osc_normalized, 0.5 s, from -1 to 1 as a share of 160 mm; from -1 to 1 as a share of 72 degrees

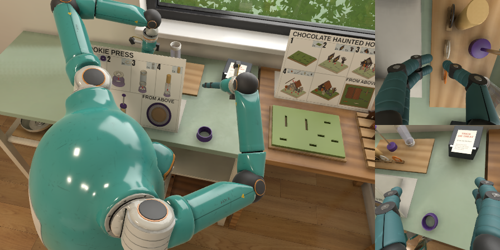R 498 181 194, 19 67 -72, 91 -40 -14, 126, tips 0 -75 146, 12 74 147, -12 74 147. L 303 501 120, -13 10 -99, 60 80 0, 17, tips 0 18 146, 12 -17 146, -12 -17 146. Base. Camera 6 -465 954, 29 55 -78, 90 -44 3

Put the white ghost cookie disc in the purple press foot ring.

[0.000, 0.000, 0.000, 0.000, 0.000, 0.000, -1.00, 0.000, 0.000, 0.000, 0.000, 0.000, 0.000, 0.000, 0.000, 0.000, 0.050, 0.171, -0.357, -0.001, 0.001, -0.007, 0.73, 0.000, 0.000, 0.000, 0.000, 0.000, 0.000, 0.000, 0.000, 0.000, 0.000, 0.000, 0.000]
